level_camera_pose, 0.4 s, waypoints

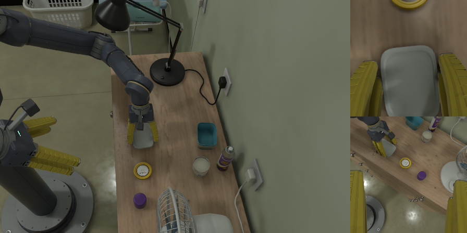R -229 674 347, 57 73 37, 59 -5 -81, 110. L -58 1070 586, 6 93 -37, -99 0 -15, 81. Camera 1093, 6 84 55, 100 -7 0
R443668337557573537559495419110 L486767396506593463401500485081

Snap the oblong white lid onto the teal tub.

L523756388504593462401500487070
